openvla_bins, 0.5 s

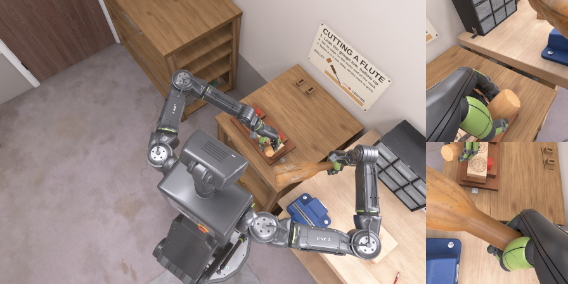R 480 123 1258, -6 76 65, -14 -65 74, 0, tips 13 51 118, 21 43 123, 3 45 124, -12 47 122, -27 47 108. L 255 33 1406, 7 73 68, -100 7 2, 32, tips 12 -21 124, 20 -69 125, 4 -68 125, -13 -65 122, -27 -66 109. Base. Camera 2278, -2 -42 -91

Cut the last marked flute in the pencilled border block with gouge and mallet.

128 128 128 128 128 128 0 128 128 128 128 128 128 128 128 128 128 128 128 128 128 128 128 131 127 128 128 128 45 127 128 128 128 128 128 128 128 128 128 128 128 128 128 128 128 128 128
